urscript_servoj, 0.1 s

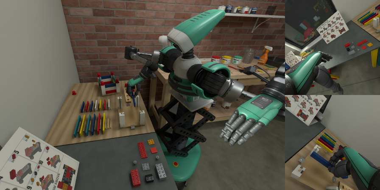R joints 107 34 -89 133 58 -102 105, 415 -36 941, 6 -1 -100, 98 -17 6, 3, tips 15 38 124, 23 56 125, 6 55 126, -10 42 56, -22 42 51. L joints 122 135 -64 128 107 -94 -4, 232 483 1068, 0 1 -100, -100 -1 0, 96, tips 15 12 123, 21 -106 124, 4 -106 125, -13 -107 122, -28 -104 102. Torso joints 186. Base. Camera 651 649 1385, -34 -78 -52, -92 38 3
servoj([1.8762, 0.5923, -1.5485, 2.3262, 1.0161, -1.7823, 1.8324]) # right
rq_move(247) # right
set_thumb([0.015, 0.038, 0.124]) # right
set_index([0.023, 0.056, 0.125]) # right
set_middle([0.006, 0.055, 0.126]) # right
set_ring([-0.010, 0.042, 0.056]) # right
set_little([-0.022, 0.042, 0.051]) # right
servoj([2.1270, 2.3527, -1.1206, 2.2359, 1.8683, -1.6339, -0.0613]) # left
rq_move(0) # left
set_thumb([0.015, 0.012, 0.123]) # left
set_index([0.021, -0.106, 0.124]) # left
set_middle([0.004, -0.106, 0.125]) # left
set_ring([-0.013, -0.107, 0.122]) # left
set_little([-0.028, -0.104, 0.102]) # left
set_torso([0.186])
set_base([0.000, 0.000, 0.0000])

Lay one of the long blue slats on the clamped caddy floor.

servoj([1.9105, 0.5756, -1.6350, 2.4222, 1.0275, -1.7856, 1.9651]) # right
rq_move(255) # right
set_thumb([0.017, 0.055, 0.118]) # right
set_index([0.022, 0.048, 0.122]) # right
set_middle([0.005, 0.047, 0.122]) # right
set_ring([-0.010, 0.041, 0.056]) # right
set_little([-0.021, 0.041, 0.051]) # right
servoj([2.1274, 2.3514, -1.1171, 2.2340, 1.8699, -1.6358, -0.0612]) # left
set_torso([0.185])
set_base([0.000, 0.000, -0.0001])
